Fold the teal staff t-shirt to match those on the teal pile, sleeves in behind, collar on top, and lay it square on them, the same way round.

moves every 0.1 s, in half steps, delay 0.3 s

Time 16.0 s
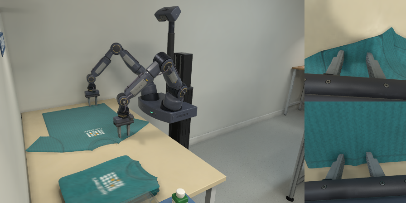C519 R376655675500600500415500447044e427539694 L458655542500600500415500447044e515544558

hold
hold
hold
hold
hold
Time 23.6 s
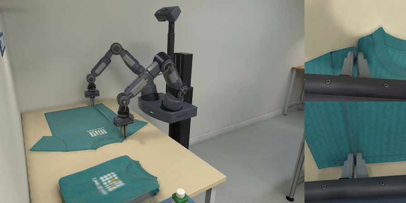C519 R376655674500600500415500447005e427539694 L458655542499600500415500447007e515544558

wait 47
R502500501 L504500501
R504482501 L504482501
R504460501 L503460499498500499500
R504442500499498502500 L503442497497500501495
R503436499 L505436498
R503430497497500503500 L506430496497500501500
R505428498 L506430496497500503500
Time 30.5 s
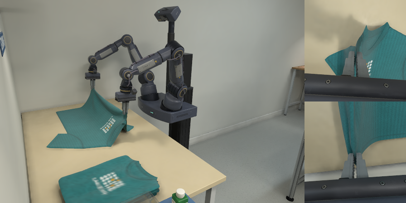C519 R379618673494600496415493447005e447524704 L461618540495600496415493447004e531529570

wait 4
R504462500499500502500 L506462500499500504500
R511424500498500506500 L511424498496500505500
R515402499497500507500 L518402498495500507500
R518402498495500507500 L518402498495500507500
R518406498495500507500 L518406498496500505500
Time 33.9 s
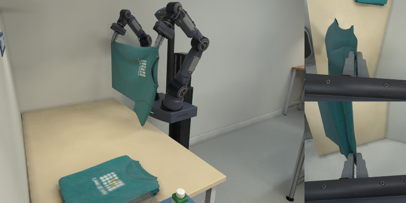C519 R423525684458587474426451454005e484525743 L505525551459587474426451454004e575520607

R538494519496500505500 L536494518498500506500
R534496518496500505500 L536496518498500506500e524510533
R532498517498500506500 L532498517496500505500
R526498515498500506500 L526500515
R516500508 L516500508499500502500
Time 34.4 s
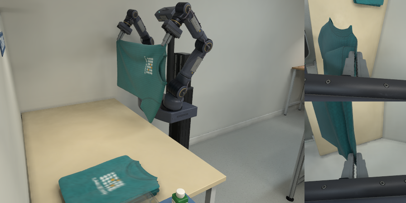C519 R433522689454584471429445456004e489529749 L515523556454584471429446456004e583523614

hold
hold
hold
hold
hold
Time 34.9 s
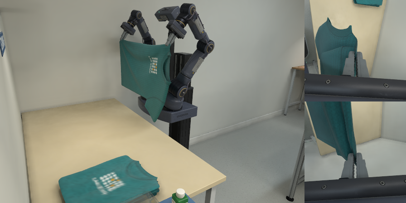C519 R437522691451582470430443457004e492532753 L519522558452582470430443457004e587525620

hold
R497500501
hold
hold
hold
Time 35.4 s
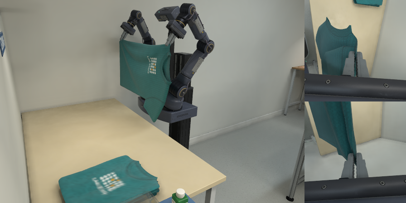C519 R437522691451582470430443457004e492532753 L519522558452582470430443457004e587525619

hold
hold
hold
hold
hold
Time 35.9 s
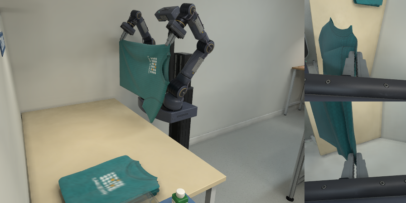C519 R437522691451582470430443457004e492532753 L519522558452582470430443457004e587525619

hold
hold
hold
hold
hold
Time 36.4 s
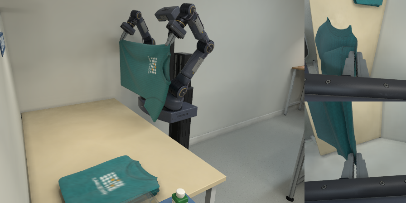C519 R437522691451582470430443457004e492532753 L519522558452582470430443457004e587525619

hold
hold
hold
hold
hold
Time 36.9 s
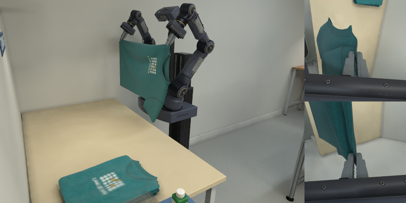C519 R437522691451582470430443457004e492532753 L519522558452582470430443457004e587525619

hold
R529498486501504498500 L514500475500502500500
R558500471501508496500e498494493 L524500449500506500500
R570502459503508497500e495492490 L526504433500510500500
R561508455501508496500e495488485 L516508431498510499500
R535520455501508496500 L497518437498506499500
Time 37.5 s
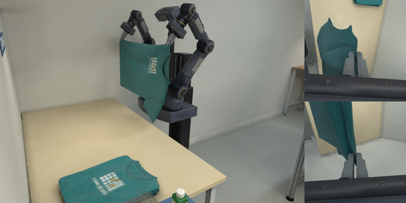C519 R439522690452582470430443457004e493532753 L520522557452582470430443457004e587525619

R506530457501506496500 L476530441498504499500
R475544460501504496500 L455544450
R452554464501502496500 L443554459500502500500
R441560469501500496500 L438558467
R437562469501500496500 L437558469
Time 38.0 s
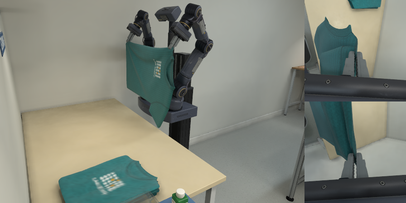C519 R451525680452584475426446461004e492529749 L523525542450583474427444462004e582523611

R434562470501500496500 L439560470
R434560470501500496500 L439560470
R438560472501500496500 L441560470
R440560472 L441558470
R440560472501500498500 L443558471
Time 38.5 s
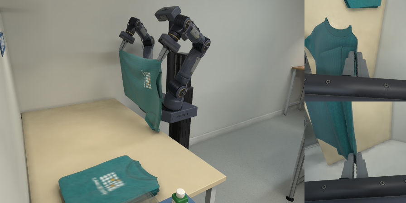C519 R437541670455587478423450461004e490527747 L506541531450583475426444463004e577521606

R440560472501500496500 L442558473
R442560473 L444558474498500499500
R442560473501500498500 L444560472
R442560473501500496500 L444560472
R442560473 L444558472
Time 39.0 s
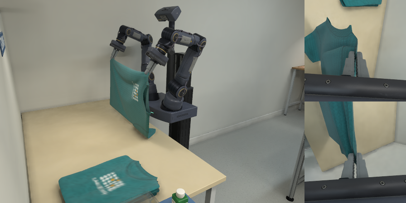C519 R421557663458588479421453460004e485523740 L491557523450583475426444463004e568519598

R444558474501500498500 L446556474
R444560474501500498500 L446558474500500500500
R445558476501500496500 L447558475
R447558475501500496500 L447558475
R447558475501500496500 L447558475
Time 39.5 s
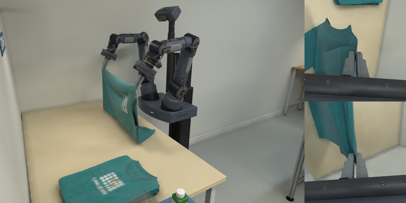C519 R406573655461590480420457460004e476519729 L475573515451583475426445463004e555519589

R447558475 L448556473
R447558477501500498500 L448556473
R447558475503500497500 L447556475
R447558475 L449560476
R447560475501500496500 L448560473
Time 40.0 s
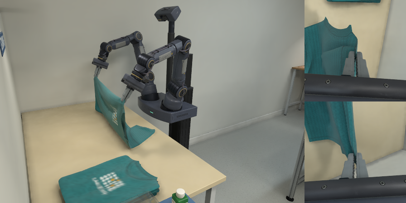C519 R391589648464592482418460459004e463518716 L461589508451583475425445463004e541522579

R451558477 L449556476
R449558476501500496500 L449556478500500500500
R449558476 L451558477
R449558476501502496500 L452558475
R451558477 L451558477
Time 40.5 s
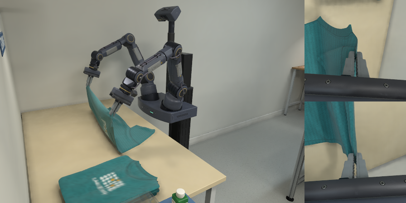C519 R377605641468593483417464458004e448523703 L447605501451583475425445463004e527530569

R451558477501500496500 L449556476
R449558476 L449558476
R449558476503500499500 L451558477
R451558477503500497500 L451558477498500499500
R451558477501500496500 L451558477
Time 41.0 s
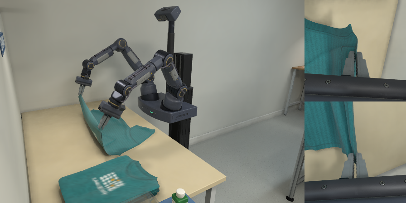C519 R364621634471595485415467458004e434532691 L434621494451584475425445462004e514542561

R451558477501500496500 L451558477
R453556477 L453556477
R457552479501500498500 L455552478
R460548482501500496500 L459548480
R465542484501500496500 L466540482500500500500
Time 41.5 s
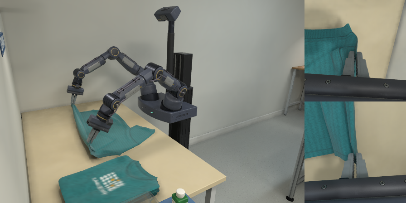C519 R350636628474596487414471457004e421548680 L420637488452584475425446463004e501560555

R471534487501500498500 L471534487
R478524489501500498500 L478524489
R484518492501500496500 L485518494
R493508497 L494508498
hold
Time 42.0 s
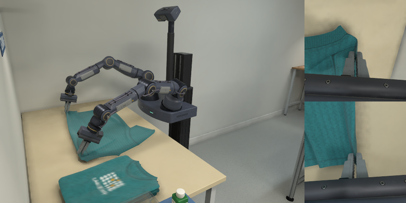C519 R340649622477597489414474456004e414565673 L410649482452584476425446462004e491582552

hold
hold
R502500501
hold
L504498506
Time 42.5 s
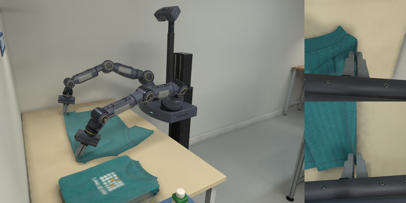C519 R338651621479597489413476456004e412571671 L407652481452584475425446463004e489591553

L504496506
L504496506500500500500
hold
L503498503
hold
